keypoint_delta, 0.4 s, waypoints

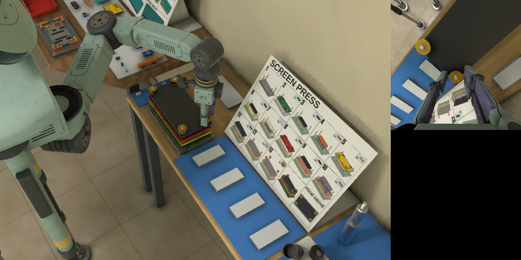R 25 996 886, 0 100 0, 24 0 97, 36. Camera 1099, -1 77 64, 100 1 0

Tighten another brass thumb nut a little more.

R500480500521500499478500501
